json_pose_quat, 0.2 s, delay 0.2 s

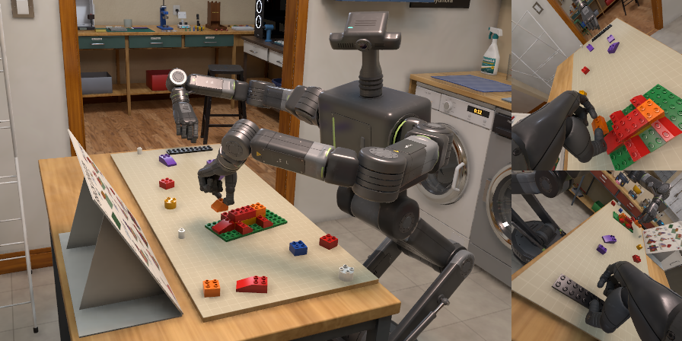R 307 -575 45, 0 0 -100, 17 98 0, 14, tips 18 26 106, 17 67 107, 6 43 74, -10 40 66, -21 39 60. L 521 -19 82, 0 0 -100, 2 100 0, 10, tips 17 -29 107, 18 -64 108, 7 -45 64, -10 -42 57, -22 -41 52. Base. Camera 1183 1042 642, -55 -76 -35, -82 57 4
{"right": {"position": [0.307, -0.575, 0.045], "rotation": [0.000, 0.088, 0.996, -0.002], "gripper": 0.014, "thumb": [0.018, 0.026, 0.106], "index": [0.017, 0.067, 0.107], "middle": [0.006, 0.043, 0.074], "ring": [-0.010, 0.040, 0.066], "little": [-0.021, 0.039, 0.060]}, "left": {"position": [0.521, -0.019, 0.082], "rotation": [0.000, 0.011, 1.000, -0.002], "gripper": 0.010, "thumb": [0.017, -0.029, 0.107], "index": [0.018, -0.064, 0.108], "middle": [0.007, -0.045, 0.064], "ring": [-0.010, -0.042, 0.057], "little": [-0.022, -0.041, 0.052]}, "base": [0.000, 0.000, 0.000]}

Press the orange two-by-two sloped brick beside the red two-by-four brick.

{"right": {"position": [0.307, -0.576, 0.044], "thumb": [0.017, 0.026, 0.106], "middle": [0.006, 0.044, 0.074], "ring": [-0.010, 0.041, 0.065], "little": [-0.021, 0.039, 0.059]}, "left": {"position": [0.520, 0.003, 0.067], "rotation": [-0.003, -0.020, 1.000, 0.002], "gripper": 0.000, "thumb": [0.018, -0.038, 0.103], "index": [0.020, -0.055, 0.104], "ring": [-0.010, -0.043, 0.055], "little": [-0.022, -0.042, 0.051]}}
